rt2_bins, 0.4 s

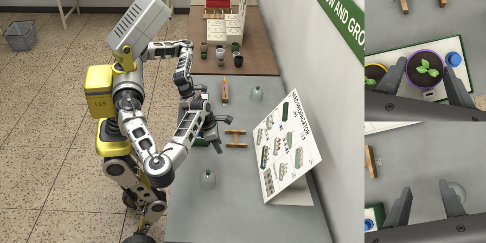R 386 -281 173, 37 -5 -93, -14 -99 0, 42. L 349 -18 107, 36 -25 -90, -58 -81 0, 57. Base. Camera 151 -1131 1065, 8 75 -66, 99 -12 -2

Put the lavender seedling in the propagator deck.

0 128 128 128 128 128 128 158 128 128 105 128 128 128 131 128 128 128
